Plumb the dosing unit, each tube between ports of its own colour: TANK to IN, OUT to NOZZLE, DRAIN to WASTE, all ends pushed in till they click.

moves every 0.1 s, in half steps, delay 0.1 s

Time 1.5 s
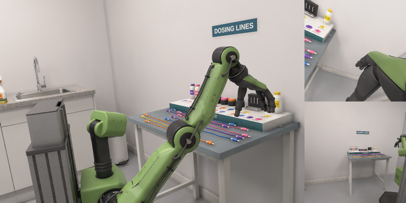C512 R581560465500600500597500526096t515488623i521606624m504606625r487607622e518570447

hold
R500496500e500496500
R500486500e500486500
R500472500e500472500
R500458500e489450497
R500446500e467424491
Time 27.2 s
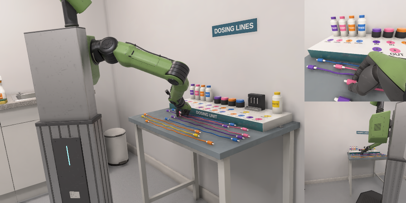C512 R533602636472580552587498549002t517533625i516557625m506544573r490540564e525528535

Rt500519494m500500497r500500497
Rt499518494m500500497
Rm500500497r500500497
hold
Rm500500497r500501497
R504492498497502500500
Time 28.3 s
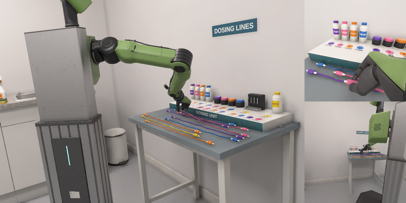C512 R535592640482588545584490553002t516534624i516558626m506544564r490542556e532512544

R517444538492478451500
R519452533492476451500
R520462528489476451500t501510497i502491496
R520474525488476450500t501509497i502492497
R519484527488478453500t501511497i502490497
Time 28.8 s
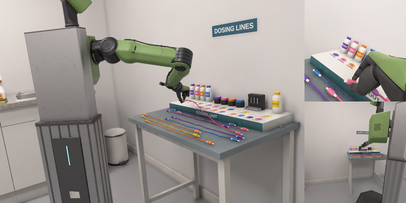C512 R542580647513592536561464570003t516533625i516558626m506545563r490543556e531517544

R516488530487480454500t501512496i502488496
R515490534485482456500t501514496i502486495m500500499r500500499
R514492539484484457500t501515495i502485494
R513492546483486459500t501517494i502483493
R511492552480488462500t501518494
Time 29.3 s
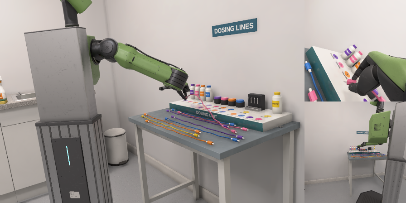C512 R547578656543586528533456583002t516534624i516557626m506545563r490543556e522540547

R510490559479486463500t502518494
R512488563476486463500
R515490568472484462500
R518494571468484464500
R520498575466482466500
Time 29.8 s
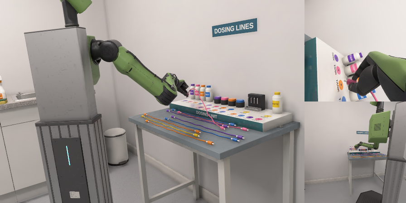C512 R551576672565574517510469595002t517534625i516557625m506545563r490543556e509558568

R521504576463480466500
R521514571464478469500
R520524565465478473500
R518536550474482481500
R516544530488488490500
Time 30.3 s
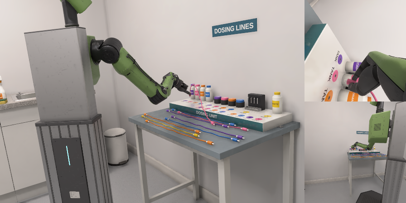C512 R556580689579560510489498599002t517534625i516557625m506545563r490543556e499558592

R514540512
R507522504t500515495i503486495
Rt499510497i501491497r500501500
Rt499508498i501493498
R498498499m500500501r500500501
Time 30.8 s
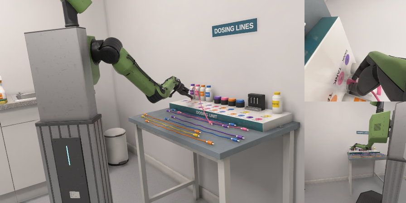C512 R558585691580559511486499599003t517533625i516557626m506545563r490543555e498558594

R493500496498498499500
R481502494497494495500
R478504494497492495500
hold
R496500499
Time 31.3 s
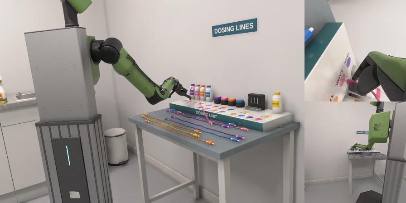C512 R555586690581557514482502598003t517533625i516558626m506545563r490543556e498560592

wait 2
R500500500
R500502500
R500506500
R498508499
R498508499
R500508500
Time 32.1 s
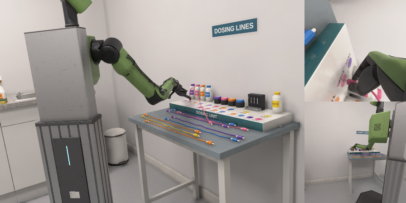C512 R555587690581557514482502598003t517533625i516558626m506545563r490543556e497560591

R500506500500500500500
hold
R501504498500500500500t501510497i502490496
R501504498t502512496i502488495
Rt502516495i503484494
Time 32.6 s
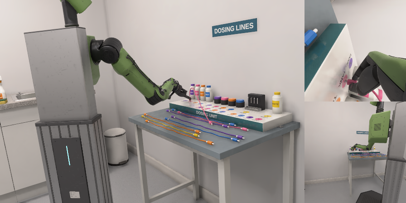C512 R555587690581557514482501598003t516534625i516558626m506545563r490543556e497560591

R501510498500500500500t503524491i504477490
R503514497t504529487i506472486
R504518495i505471485
R504520495m500500499r500500499
R503520497i506471486
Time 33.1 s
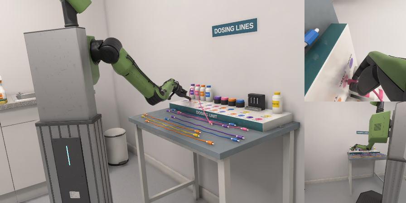C512 R555588690581556515481500598001t515535624i516557625m506545563r490543556e497560591

hold
hold
hold
R501508498t504518493i504480492
R500502500t501504499i501495499
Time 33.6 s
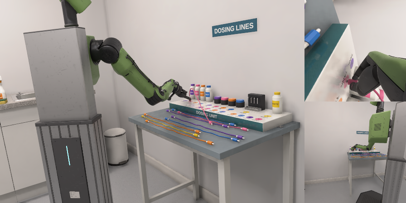C512 R555588690581556516481500598001t515536624i516558626m506545563r490543555e497560591

R500500500t499499500i499501500
R500500500t499497500i497502499
R501492498
R503482500500502500500
R504476501
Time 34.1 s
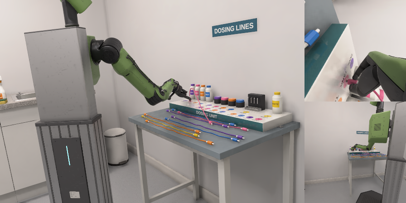C512 R555587690581557514482501598005t515532624i516561625m506545563r490543555e498560591

R504478501502502501500
R503486500
R501494498500500500500i500501500m500499505r500498505
Rm500499504r500499505
R500500500500500500500m500499508r500500507
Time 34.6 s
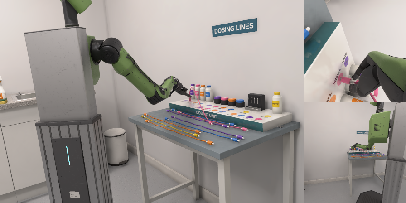C512 R556584690581557514483500599005t515532624i516561625m507544565r490542558e498559591

Rt500503500i500497500m500500508r500499507
Ri500496500
R497500500i500496500
Rt500503500i500496500
Rt500498500i500496500
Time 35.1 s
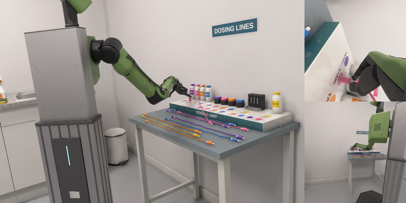C512 R556584690581557514483500599001t515535624i516558625m507544574r490540566e498560591

Ri501495500
R500500500i501495500
R502500501t500501500i500497500
R504502501t501514496i502488495m500500499r500500499
R504508501t503525491i504479489m500500497r500500497
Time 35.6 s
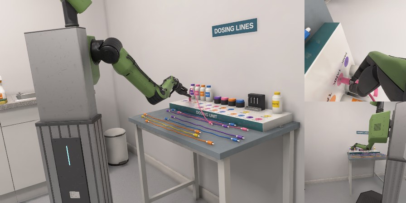C512 R556584690581557514483500599000t515533624i516553626m507544574r490540566e498559591

R504512498t502517495i503486494
R503518497t502516495i503485494m500500497r500500497
R502522494t502519493i503482491m500500497r500500497
R504530493t502522491i501477488m500500497
R504536490496500502500t502525489i500474486m500500497r500500497
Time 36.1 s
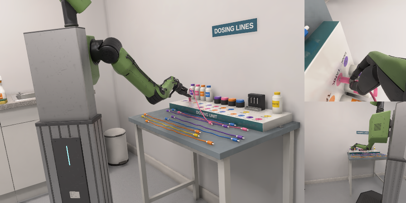C512 R556584690581556515483499598000t515538623i520552625m507544569r490540562e498559591

R505538491t504527487i504471484m500500497r500500497
R505540491t506530486i506469482m500500497
R506546490495500503500t506529486m500500497r500501497
R508548488m500500497
R509548489i507468482m500501498
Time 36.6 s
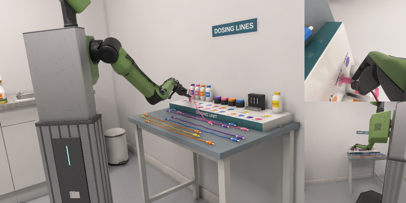C512 R556585690582555517481497598000t512540623i516553625m507544565r490541557e498560590

R509548489m500501498r500501499
hold
hold
hold
hold
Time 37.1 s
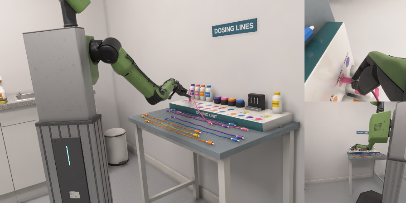C512 R556585690582555518481497598000t512541622i516554626m507545563r490542556e498560590

hold
hold
R512550486
R515552486
hold
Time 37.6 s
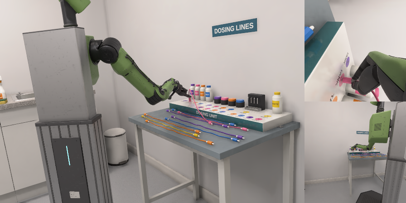C512 R556586690582555517481497598000t512541622i516554626m507545563r490542556e498560590

hold
hold
R501520496r500501500
R494498500490504505500t506519492i505476488m500500502r500500502
R493494502t504501499i501495497m500499506r500499505
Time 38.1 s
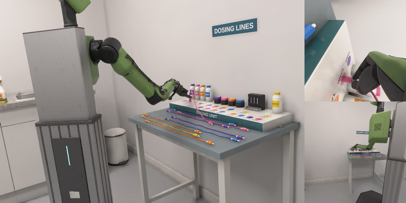C512 R557586690581556516482498598000t512541623i516554626m507545563r490543556e498560591

R490494499t503489502i499510500m500497508r500500507
R483494496t502488502i499512500m500499508r500498508
R476492495500498500500t501488502i498513500r500499505
R471492494499498502500t500494500i499506500m499501503r500498503
R464490493500498503500t500499500i500501500m499500502
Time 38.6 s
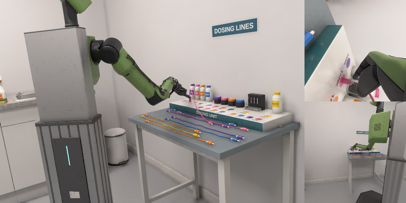C512 R553584689581557514482500598012t515528625i515566625m507544572r490541565e497561589

R451482484500496503500r500500501
R447470470499500504500i500499500m500500501
R477472432498514509500
R518480397495532515500
R542490375497544516500
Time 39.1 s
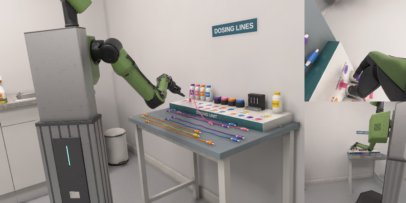C512 R544579679578562510487501599012t515528625i515566625m506544574r490540566e501563578

R545490372498548514500
R545494372498552511500
R543496373498556509500
R542502372498558506500
R539506370499560502500
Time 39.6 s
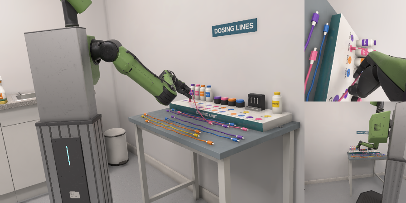C512 R554578645568570477530503595012t515528625i515566625m506544574r490540566e515552559

R533510367498562499500
R526512369500562494500
R525516376499560492500
R528520384498560490500
R533528394498562490500
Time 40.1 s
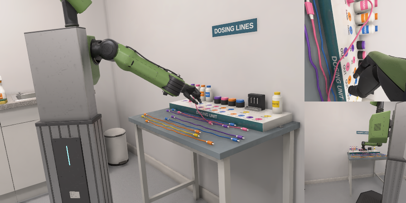C512 R561582612549568446574500568012t515528625i515566625m506544574r490540566e522541548

R537532402498562490500
R535536411497560492500
R530540423497552495500
R518548449501532498500
R508550475503512503500
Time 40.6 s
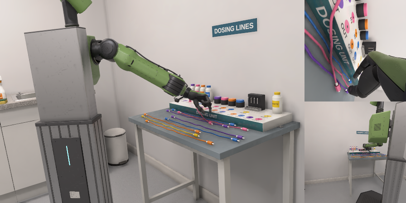C512 R567591589521564426597496524012t515528625i515566625m506544574r490540566e520544548

R502534491503502503500
hold
hold
hold
R499516492500500500500
R499528483502500501500
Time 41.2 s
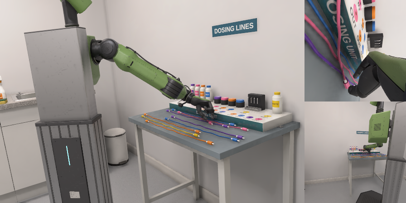C512 R568597587518566427598497522012t515528625i515566625m506544574r490540566e518546547

R493526483
R489510491
R483502496
R483502496
R489506498
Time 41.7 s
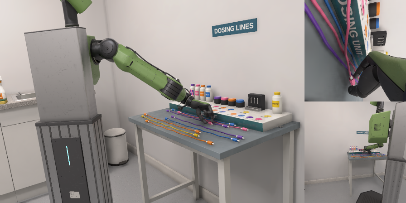C512 R566601584518567428598497522012t515528625i515566625m506544574r490540566e517546544

R496510499500500503500
hold
R500504500
hold
hold
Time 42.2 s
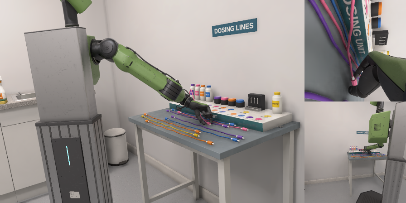C512 R565603584517567428598498522012t514528625i515566625m506544574r490540566e517547544

hold
R503500500t501504500i500497500
R506500500500502500500t501506500i500495500
hold
Rt501506500i501495500
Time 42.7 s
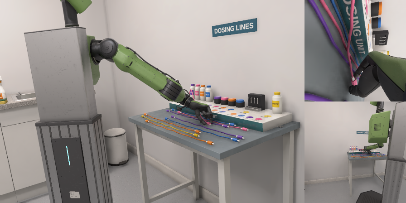C512 R565603584517567428598499521007t514531625i515563625m506544574r490540566e517547545

Rt501506500i501495500
Ri501494500
Rt501504498i501495498r500500499
Rt502510496i502489496m500500497r500500497
Rt502515494i502485494
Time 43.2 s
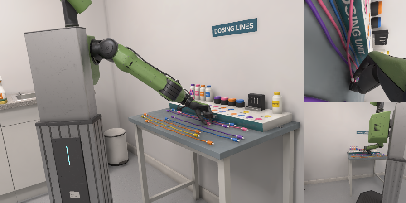C512 R565603584517567428598498521002t515535625i516560626m506544574r490540566e517547545

Rt501512496i501489496m500500497r500500497
Rt501512496i502488496m500500497r500500497
R499482502500500497500t501506498i501493498m500500497r500500497
R499458504497502492500m500500497r500500497
R503438521510500482500m500500497r500500497
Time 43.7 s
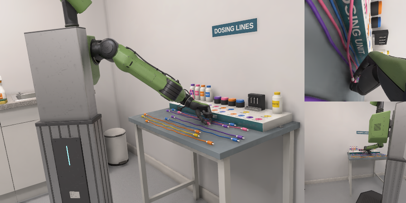C512 R565600584518566427598497521001t515535624i516560625m506544569r490540561e518546545

R504430541529500472500m500500497
R507432553543500469500
R508438558550500469500m500500497r500501498
R512450553552504474500
R516462551554506478500
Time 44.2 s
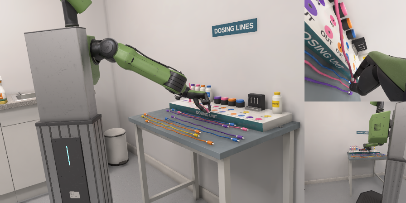C512 R568585596535579450594468515002t515535624i516560625m506544565r490541558e524536544

R523470549555510482500r500502499
R528476548556512485500
R530480547556514487500t501508498
R528482548556514490500t501510497i502491497m500501499
R526482549558516492500t501511496i502489496
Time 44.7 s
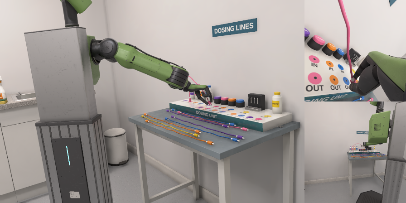C512 R574578611544589487588454485002t515535624i516560625m506544564r490543556e526534547

R525482548558518494500t501513496i502487496
R523486549555518497500t502515495i502486495m500500499
R522492548555518500500t502516494i502484494
R523500547556520503500
R525506545554522505500
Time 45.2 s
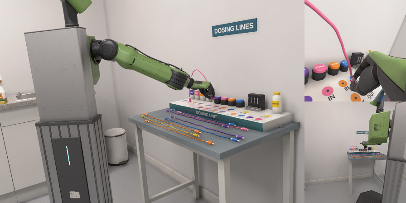C512 R581575625547585524581468451001t514536624i516559625m506545563r490543556e524538553

R524516542552520508500t502516495i503484494
R524524539549518508500
R525536529533512508500t502515495i503485494
R523546520516502509500
R515538510505498507500t502516495i502484494
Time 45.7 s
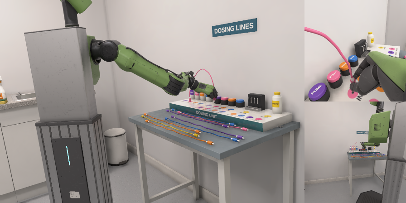C512 R587581635547574548574497433001t514536624i516559625m506545563r490543556e520545561

R506518502
R500502500t502512496i501487496r499500499
Rt502507498i501493498
hold
Rr500500501
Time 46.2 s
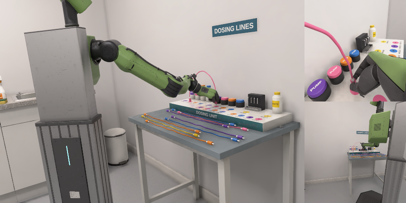C512 R589585636545575549575499433002t514536624i516560625m506545563r489543555e519546561

Rm500500501
Rt501507498
hold
hold
R500502500500502500500
R500506500500504503500
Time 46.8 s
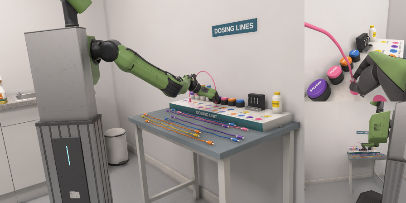C512 R589585636545575549574499433002t514535624i516560625m506545563r489543556e519546561

R498508499
R498508499
R501508498500498500500
R501510498
R500508500500498500500
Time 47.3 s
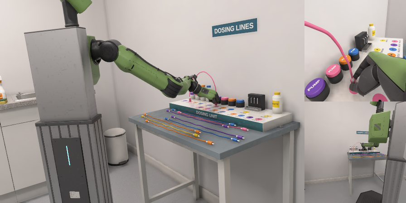C512 R589587636545575549574500433002t515535624i516560625m506545563r489543556e519547562

hold
Rt501509497i502491497
Rt501510496i502489496
Rt501513496i502487496r500500499
Rt501514495i502486495m500500499
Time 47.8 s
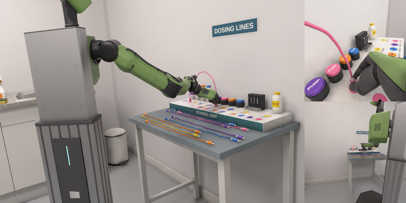C512 R589587636544575549574500433002t515535624i516559625m506545563r489543556e519547562

R500506500500498500500t502522492i503479491m500499500
R500508500t503527488i505473487
R498512499500496500500t503528488m500501500
R498516499m500501500
Ri505473487
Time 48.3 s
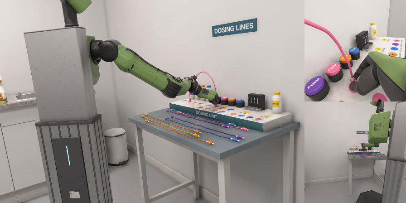C512 R589588636544575550576500435001t515537624i516559625m507545563r489543556e519547561

R500514500499498502500
hold
hold
hold
R501506498t501516495i502484494
R500502500t500501500i500498500
